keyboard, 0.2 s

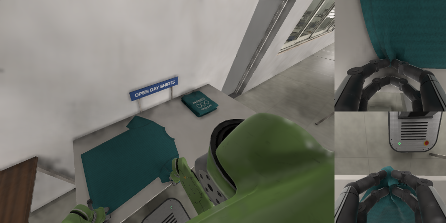R 66 865 203, 0 100 1, -82 0 -57, 6, tips 18 -13 146, 18 9 145, -18 10 144, -18 -10 144. L -356 865 4, 0 100 0, 82 0 57, 0, tips 18 8 143, 18 -8 143, -18 -5 142, -18 5 142. Base. Head -34 46. Camera 1679, 0 72 70, 100 0 0

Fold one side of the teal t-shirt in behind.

R> d1 r1 x6 thumb 0 0 2 index 0 0 1 middle 0 2 2 ring 0 -2 2 L> d2 f1 w1 thumb 0 -4 -4 index 0 5 -6 middle 0 4 -5 ring 0 -4 -5
